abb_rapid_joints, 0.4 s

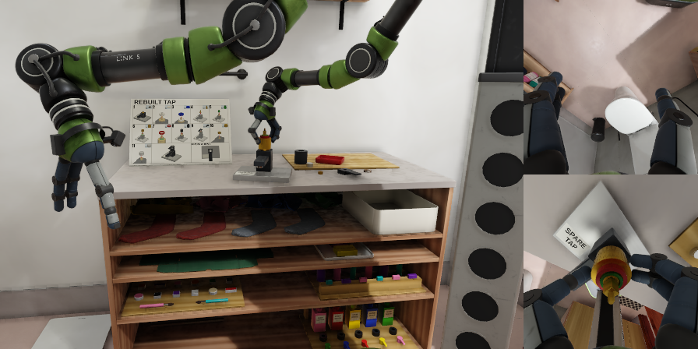R joints 5 27 60 40 -86 90, 632 -196 124, 0 -1 -100, -13 -99 1, 48, tips 0 -33 130, 12 32 131, -12 32 131. L joints 41 32 52 -27 -114 -45, 443 593 129, 0 0 -100, -100 0 0, 126, tips 0 75 145, 12 -74 147, -12 -74 147. Torso joints 782. Base. Camera -142 906 344, 56 -79 -24, -81 -58 1
T_ROB_R: MoveAbsJ [4.7,26.6,60.2,39.6,-85.6,90.1], vmax, fine, tool0;
T_ROB_R: g_MoveTo 48.1;
T_ROB_R: Set_thumb [0.0,-33.0,130.0];
T_ROB_R: Set_index [11.5,32.0,130.7];
T_ROB_R: Set_middle [-11.5,32.4,131.0];
T_ROB_L: MoveAbsJ [40.8,32.4,51.6,-27.2,-113.8,-45.2], vmax, fine, tool0;
T_ROB_L: g_MoveTo 126.1;
T_ROB_L: Set_thumb [0.0,75.2,145.4];
T_ROB_L: Set_index [11.5,-74.1,146.5];
T_ROB_L: Set_middle [-11.5,-74.1,146.5];
Set_torso [781.9];
Set_base [0.0,0.0,0.0];

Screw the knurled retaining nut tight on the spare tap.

T_ROB_R: MoveAbsJ [3.8,36.2,44.3,34.1,-101.9,59.1], vmax, fine, tool0;
T_ROB_R: g_MoveTo 39.1;
T_ROB_R: Set_thumb [0.0,-28.9,129.8];
T_ROB_R: Set_index [11.5,27.4,130.7];
T_ROB_R: Set_middle [-11.5,27.9,130.9];
T_ROB_L: MoveAbsJ [40.8,32.2,51.9,-27.3,-113.9,-45.3], vmax, fine, tool0;
Set_base [-0.2,0.1,0.0];
